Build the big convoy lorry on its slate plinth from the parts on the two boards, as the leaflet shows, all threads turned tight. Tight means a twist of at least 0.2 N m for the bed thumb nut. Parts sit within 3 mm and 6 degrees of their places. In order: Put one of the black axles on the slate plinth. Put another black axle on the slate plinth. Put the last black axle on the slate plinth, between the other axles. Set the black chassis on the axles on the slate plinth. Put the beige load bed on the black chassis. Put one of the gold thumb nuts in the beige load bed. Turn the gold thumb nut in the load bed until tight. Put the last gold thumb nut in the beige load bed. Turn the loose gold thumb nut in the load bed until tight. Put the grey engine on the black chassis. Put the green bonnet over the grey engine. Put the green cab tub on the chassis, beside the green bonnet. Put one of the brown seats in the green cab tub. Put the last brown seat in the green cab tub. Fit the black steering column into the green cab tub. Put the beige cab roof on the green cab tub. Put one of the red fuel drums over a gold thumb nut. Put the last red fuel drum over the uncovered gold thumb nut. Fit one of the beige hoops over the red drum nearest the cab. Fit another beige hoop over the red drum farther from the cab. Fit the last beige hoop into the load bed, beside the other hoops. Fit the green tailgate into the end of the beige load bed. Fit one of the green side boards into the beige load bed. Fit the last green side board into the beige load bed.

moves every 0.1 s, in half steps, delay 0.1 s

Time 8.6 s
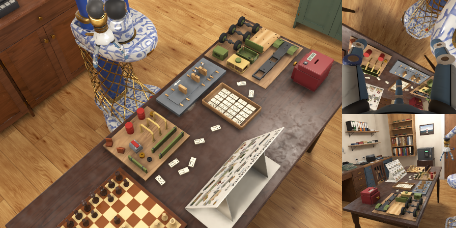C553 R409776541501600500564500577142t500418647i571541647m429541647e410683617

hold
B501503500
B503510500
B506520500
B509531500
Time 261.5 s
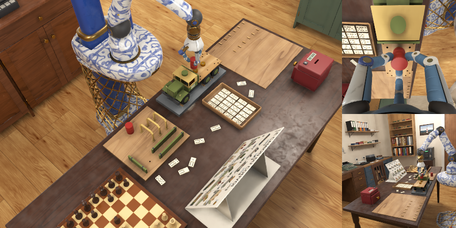C553 R507808558499600499468500595030t500478646i520512646m479512646e447693554

R501510501m514490493
hold
R500500500
hold
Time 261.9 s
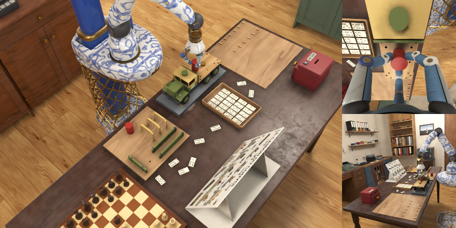C553 R508811558499600499468500595030t500478646i520512646m479512646e448693554

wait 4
R500500500
R500504500501500499500
R499508499
R499508499
R500508500
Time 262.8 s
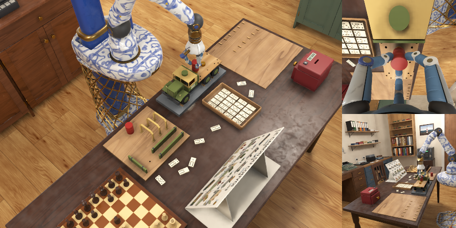C553 R507812558500600500468500595030t500478646i520512646m479512646e448694553

R500510500
R500510500
R500510500
R499508501
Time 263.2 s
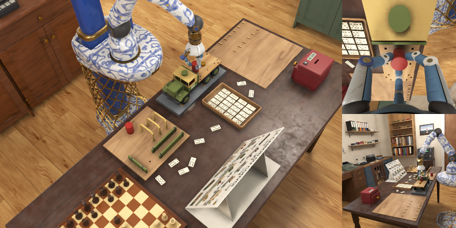C553 R508814558500600500468500595030t500478646i520512646m479512646e449694553

R499508501
R500506500
hold
R500500500
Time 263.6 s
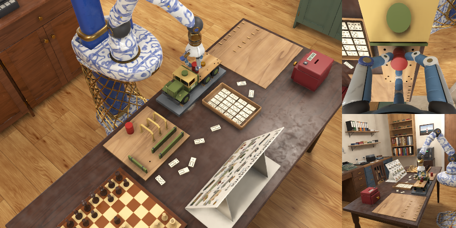C553 R507815558500600500468500595030t500478646i520512646m479512646e451695552

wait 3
Rm515492493
hold
Rt500509497i489493495m511494495
Rt500503499i496498499m504498499
Rt500499500i501500500m499500500
Rt500499500i501501500
Rt500498500i501501500m498501500
Rt500498500i502501500m498501500
Rt500497500i502501500m497501500
Rm499501500
Rt500498500i502501500
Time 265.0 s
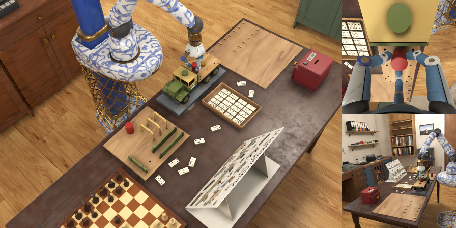C553 R508815558500600500468500595040t500472646i524514646m476514646e451695552

Rt500498500m500501500
Ri502501500m499500500
hold
Rt500499500
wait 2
R500474500
R494448494t500497500i502501500m498502500
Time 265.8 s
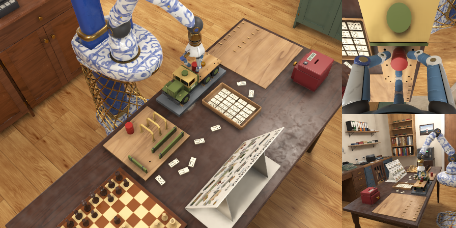C553 R508814558500600500468500595043t500471646i525515646m475514646e449694553

R469440472500506500500
R442450445501510501500t500498500
R418470420501514501500
R404490409501518501500
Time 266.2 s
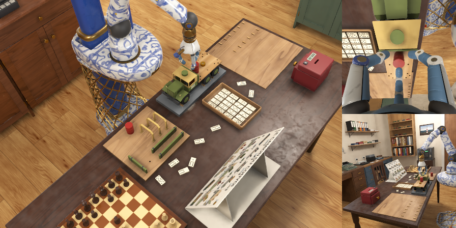C553 R497803548500600500474500597047t500468646i527516646m473516646e436688559

R399500406500520500500
R400500405499520501500
R400500405500518503500
R400500405500518503500
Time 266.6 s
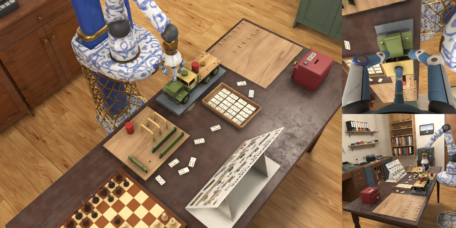C553 R476803528501600501487499599048t500468646i527516646m473516646e427686562

R397502405499518501500
R399506406499520501500
R401520406499520501500
R404532406497518503500
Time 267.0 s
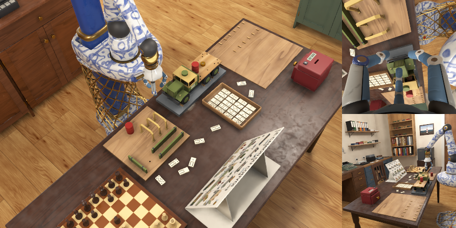C553 R455805508501600501501499600048t500468646i527516646m473516646e422687556

R406548410497518503500
R411562416499516501500
R420572422499514501500
R427572429497514503500
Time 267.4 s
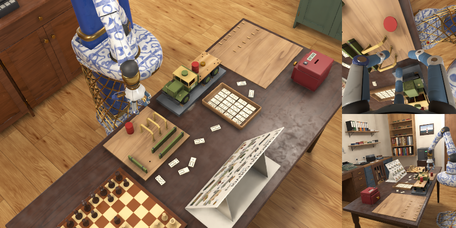C553 R437817490501600501513499599048t500468646i527516646m473516646e415694539

R441560446497512503500
R461542463
R482522482499504501500
hold
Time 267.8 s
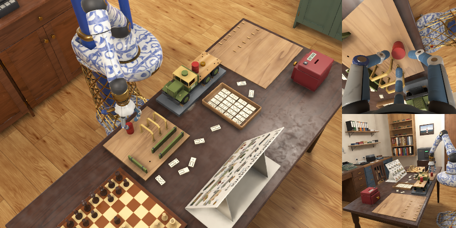C553 R428826482500600501519499598048t500468646i527516646m473516646e412700530

hold
R500500500
hold
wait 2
R500516500
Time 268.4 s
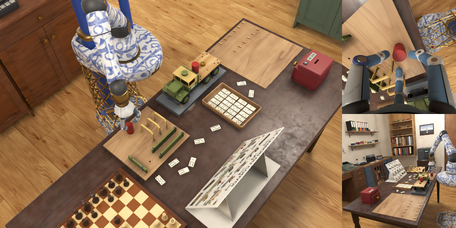C553 R428827482500600500519500598048t500468646i527516646m473516646e412700530

R500534500499498499500
R500540500
R500532500
R500520500
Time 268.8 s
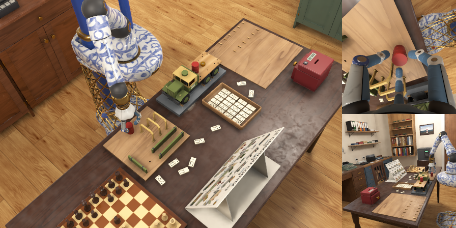C553 R428833482501600500518500598048t500468646i527516646m473516646e412704525

hold
hold
Rt500502500i498499500m502499500
Rt500504500i496498500m503498500
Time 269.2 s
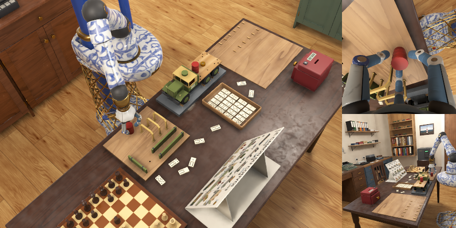C553 R428835482501600500518500598047t500468646i527516646m473516646e412704524

Rt500504500m503498500
Rt500504500i496498500m503498500
Rt500504500i496498500m503498500
Rt500504500i496497500m503498500
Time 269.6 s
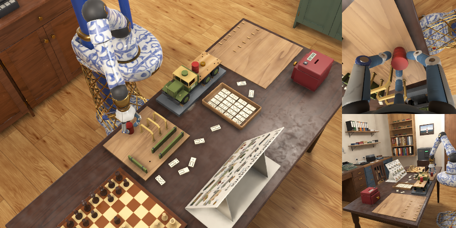C553 R428835482501600500518500598037t500474646i523514646m477514646e412704524

Rt500504500i496497500m503498500
Rt500504500i496497500m503498500
Rt500501500i499499500m501500500
Rt500505498i493496497m507496498
Rt500510495i487492493m513493494
Rt500513494i483490491m516490492
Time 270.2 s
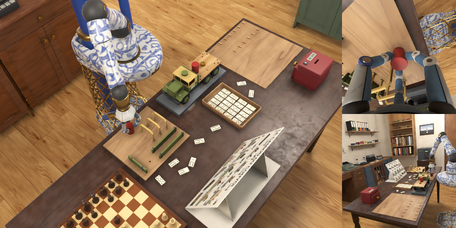C553 R428835482501600500518500598032t500476647i520512647m479512647e412704524

Rt500510496i486492493m513492494
Rt500508497i489493495m510494495
hold
hold
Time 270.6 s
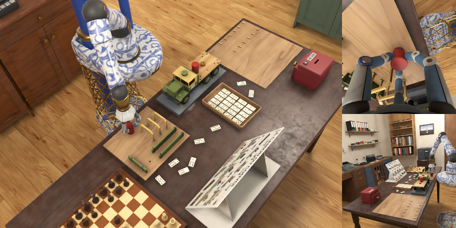C553 R428835482501600500518500598031t500477646i520512646m479512646e412704524

R500474500
R500446500
R500414500
R501394501t500509496i488492494m512494495
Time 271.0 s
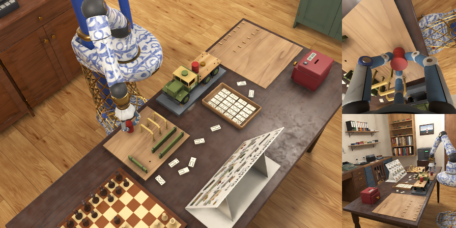C553 R428827482501600500518500598031t500477646i520512646m479512646e411699531

R517386517501498501500t500511496i486491493m514493494
R537396537503494500500t500512495i484491492m515492493
R563428561501490499500
R584462580501486499500
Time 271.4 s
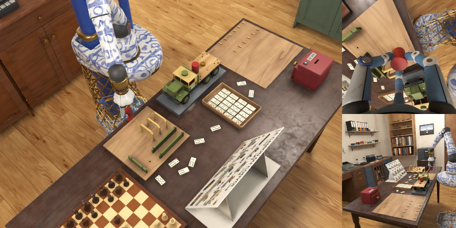C553 R433805487501600499516501599030t500477646i520512646m480512646e415689549

R594478590503484500500
R594480592503484500500
R594480592503484500500
R594482592501484499500
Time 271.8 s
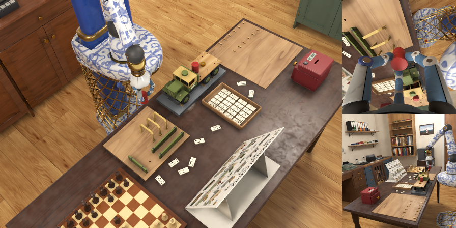C553 R452800505500600499505501600030t500477646i520512646m479512646e421685562

R596482591501484499500
R596482591503484497500
R594482592504484499500
R596484591504484499500
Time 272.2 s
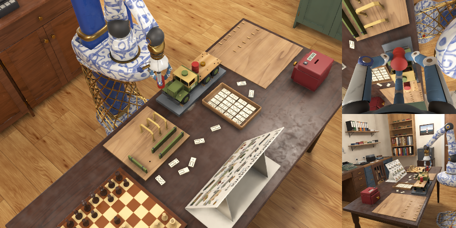C553 R472796525500600500493500600030t500477646i520512646m479512646e425684570

R597488592501484499500
R597492592501484499500
R599494594503484497500
R599498594503484497500
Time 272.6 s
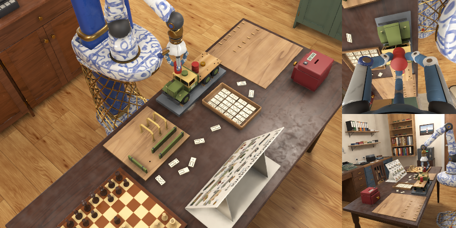C553 R492794544500600500482500598030t500477646i520512646m479512646e430685567

R597508592503484497500e557524441
R593522588501484499500e572532440
R579550574503486497500e587540448
R561574558503490497500
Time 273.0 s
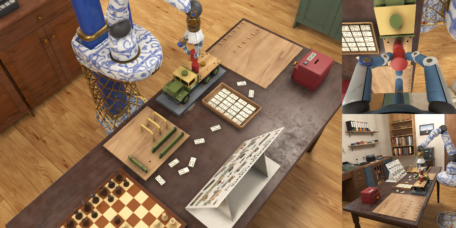C553 R511796562500600500471500596030t500477646i520512646m479512646e445691556

R537574537
R517556520
R504530507
R500512503
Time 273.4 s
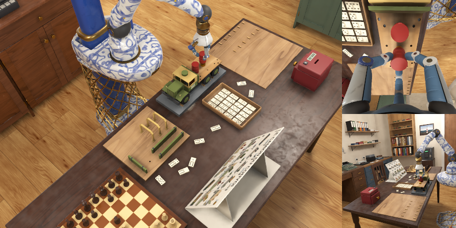C553 R517810569500600502468499595030t500477646i520512646m479512646e455697552

R500502500t500510496i487491493m513494494
Rt500507497i489493495m510495496
hold
Rt500508497
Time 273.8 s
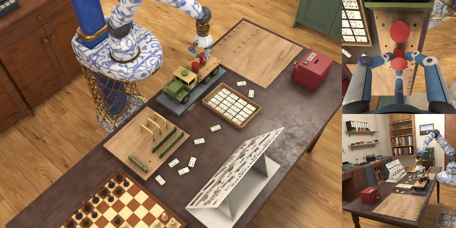C553 R517811569501600502468499595031t500477646i520511646m479512646e455697552

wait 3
R500500500
R500502500499498501500
R501504501
R500506503497500500500
hold
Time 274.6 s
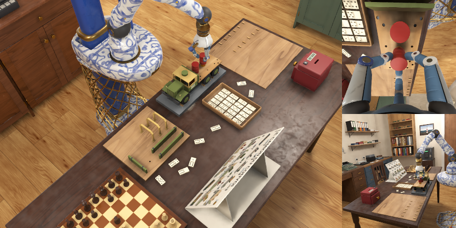C553 R518811569500600501467499594031t500477646i520511646m479512646e456698552

R499502501
R500504500
R500508500
R500510500
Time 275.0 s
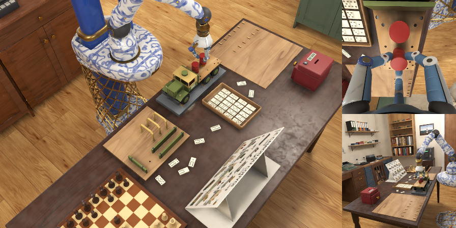C553 R517812569500600500467500595031t500477646i520511646m479512646e457698552

R500508500
R500508500
R500508500
R500508500
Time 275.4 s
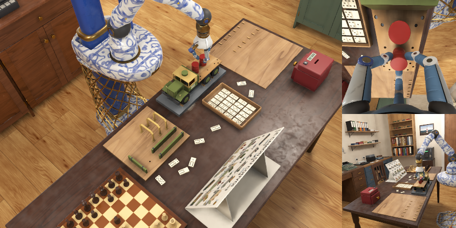C553 R517814569500600500468500595031t500477646i520511646m479512646e458699552

R500508500
R500506500
hold
R500500500t500509497m510494496
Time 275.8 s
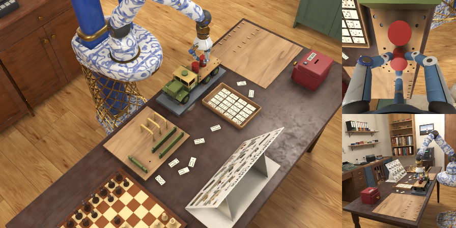C553 R518816569500600500467500595033t500475646i521512646m478512646e459699552

Ri487493494m511494495
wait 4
Rt500507497i491495496m508496497
Rt500502499i497498499m502499499
Rt500499500i501500500m499500500
Rt500499500i501501500m499501500
Rt500498500i502501500m499501500
Rt500498500i502501500m498501500
Rt500497500i502501500m497501500
Ri503502500m498501500
Rt500498500
Rm499501500
Rt500499500
hold
hold
R499474499
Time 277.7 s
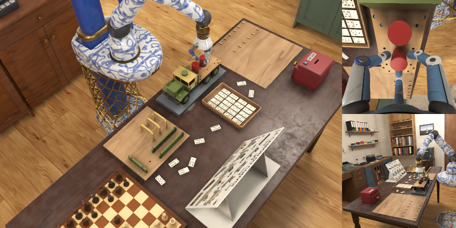C553 R518816569501600500467500595042t500471646i525515646m475514646e459699552

R497452497500504500500t500502500i498499500m502499500
R487442482500520500500t500504500i496498500m503498500
R476446465500540500500t500504500
R462464445501564499500t500504500i496498500m503498500
